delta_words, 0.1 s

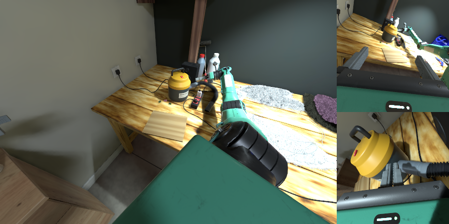R 230 442 824, -93 33 18, 34 52 79, 4. L -464 243 195, 65 13 75, 75 -27 -60, 110. Camera 1347, 0 70 71, 100 0 0

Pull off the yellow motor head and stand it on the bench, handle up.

R left 1 down 7 tipaway 0 open 3 L right 0 tipaway 0
